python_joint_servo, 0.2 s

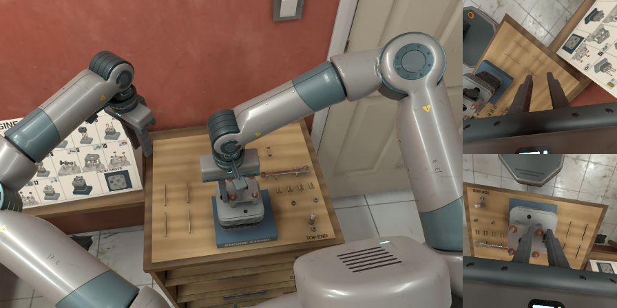R joints 125 -2 -107 104 -58 67 94, 435 128 228, 0 0 -100, 0 100 0, 27. L joints 119 53 -105 99 -72 96 2, 585 348 284, 0 0 -100, 68 73 0, 32. Torso joints 634. Base. Camera -5 151 1017, 59 -4 -81, -12 -99 -4
right.servo_j([2.177, -0.038, -1.867, 1.819, -1.019, 1.168, 1.648])
right.gripper.move(0.027)
left.servo_j([2.081, 0.917, -1.832, 1.733, -1.253, 1.672, 0.037])
left.gripper.move(0.032)
torso.move(0.634)
base.move(0.000, 0.000, 0.000)

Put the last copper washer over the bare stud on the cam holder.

right.servo_j([2.179, -0.033, -1.865, 1.823, -1.019, 1.168, 1.648])
left.servo_j([2.082, 0.887, -1.827, 1.766, -1.237, 1.656, 0.146])
left.gripper.move(0.029)
